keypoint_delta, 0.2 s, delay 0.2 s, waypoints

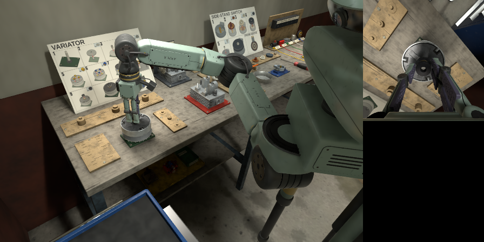R -160 500 675, 0 100 0, -17 0 -99, 37. Base. Camera 1449, 1 62 79, 100 -2 0

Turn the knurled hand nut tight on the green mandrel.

R500500500491500485508500516 B500500500
